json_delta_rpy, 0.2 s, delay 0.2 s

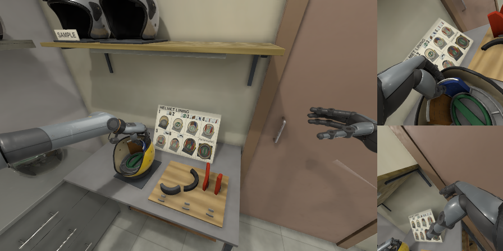R 477 -394 384, 46 86 -23, 89 -45 10, 96, tips 17 -13 122, 29 106 123, 6 107 125, -18 107 121. L 671 208 158, 17 -9 -98, -61 77 -18, 6, tips 16 -32 123, 24 -56 124, 6 -54 124, -14 -43 56. Base. Camera 139 -2 607, 83 -2 -55, -2 -100 0

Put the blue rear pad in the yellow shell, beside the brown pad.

{"left": {"position": {"x": 0.4, "y": 0.3, "z": -0.3}, "rotation": {"roll": 0.0, "pitch": 0.1, "yaw": 0.2}, "grip": 0.00}}
